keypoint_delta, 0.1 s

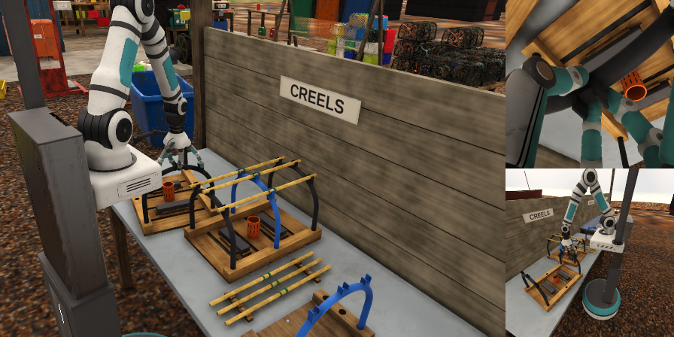R -275 687 1367, -2 100 2, -44 -3 90, 14, tips 0 -15 146, 89 -29 145, 7 13 144, -7 13 146, -89 -29 145. Base. Camera 967, 2 45 89, 100 -3 0

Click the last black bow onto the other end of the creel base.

R500499500499499505503500497t500499501i500500500r499500500l500500500 B500500500
